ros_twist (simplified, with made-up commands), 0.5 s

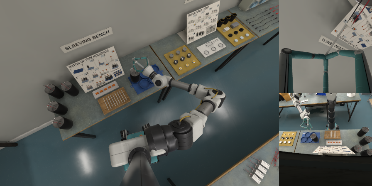R 640 -114 339, 86 51 4, -51 86 0, 0, tips 0 -6 166, 5 4 168, -5 4 168. Base. Camera 35 -23 1157, 35 -8 -93, -24 -97 0

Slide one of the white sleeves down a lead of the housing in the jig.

twist: {linear: {x: 0.000, y: 0.001, z: -0.027}, angular: {x: 0.00, y: 0.00, z: 0.00}}
gripper: {position: 0.000}
thumb: {thumb_x: 0.000, thumb_y: 0.000, thumb_z: 0.000}
index: {index_x: 0.000, index_y: 0.000, index_z: 0.000}
middle: {middle_x: 0.000, middle_y: 0.000, middle_z: 0.000}
cmd_vel: {linear: {x: 0.000, y: 0.000}, angular: {z: 0.000}}
